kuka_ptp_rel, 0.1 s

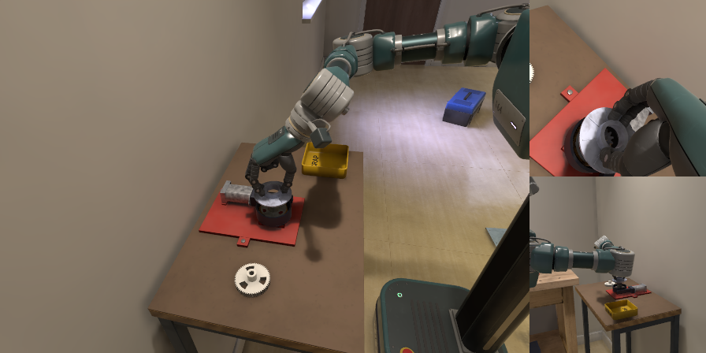R joints 81 10 -84 95 -134 85 -105, 545 146 98, -1 1 -100, 98 17 -1, 32, tips 16 24 124, 24 70 125, 6 71 125, -11 43 56, -22 42 51. Torso joints 670. Base. Camera 428 639 521, 21 -76 -61, -97 -22 -6

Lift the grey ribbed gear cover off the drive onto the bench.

PTP_REL {A1 0.21, A2 0.19, A3 0.10, A4 1.97, A5 0.18, A6 1.31, A7 1.24}
GRIP(16.3)
SET_thumb({thumb_x -0.4, thumb_y -1.3, thumb_z 0.0})
